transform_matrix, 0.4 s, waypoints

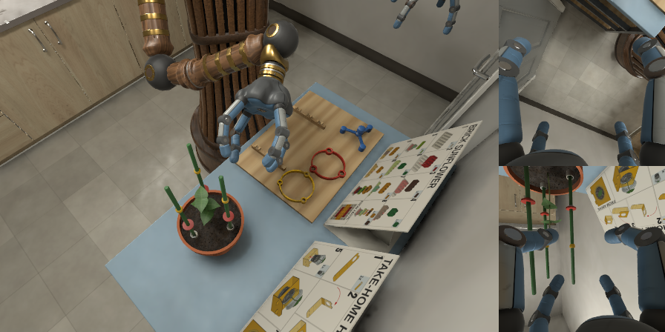R 801 -88 330, 81 -43 -40, 58 47 66, 104, tips 0 -63 179, 61 0 179, 0 61 179, -61 0 179. L 332 602 294, 0 -1 -100, 37 -93 1, 195, tips 0 110 179, 110 0 179, 0 -110 179, -110 0 179. Base. Camera 1127 -157 859, -50 10 -86, 21 98 0
right matrix: 0.096 0.582 0.807 0.801 0.772 0.469 -0.430 -0.088 -0.629 0.664 -0.404 0.330; gripper: 0.104; thumb: 0.000 -0.063 0.179; index: 0.061 0.000 0.179; middle: 0.000 0.061 0.179; ring: -0.061 0.000 0.179
left matrix: 0.930 0.367 0.000 0.332 0.367 -0.930 -0.007 0.602 -0.002 0.006 -1.000 0.294; gripper: 0.195; thumb: 0.000 0.110 0.179; index: 0.110 0.000 0.179; middle: 0.000 -0.110 0.179; ring: -0.110 0.000 0.179
base: 0.000 0.000 0.000

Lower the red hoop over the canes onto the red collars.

right matrix: 0.041 0.776 0.629 0.787 0.850 0.303 -0.430 -0.055 -0.524 0.552 -0.648 0.310; gripper: 0.159; thumb: 0.000 -0.092 0.178; index: 0.092 0.000 0.179; middle: 0.000 0.092 0.178; ring: -0.092 0.000 0.178
left matrix: 0.932 0.361 -0.002 0.331 0.361 -0.932 -0.006 0.602 -0.004 0.004 -1.000 0.294
